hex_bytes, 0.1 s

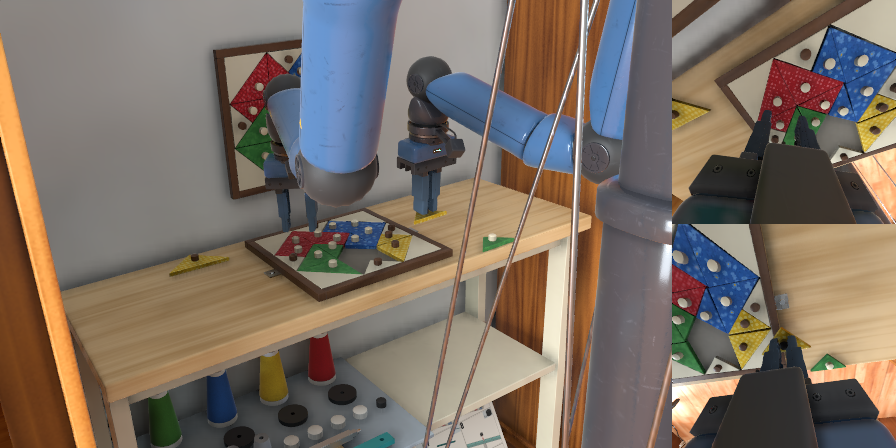R 136 419 1130, -3 100 6, 83 -1 55, 12. L -88 430 1100, 1 100 5, 99 -1 -10, 36. Base. Camera 490, -2 37 93, 100 6 0

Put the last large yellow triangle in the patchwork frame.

83D6B980C7FF80080AFFC7DA6B17FB80D8266E09F1800800800
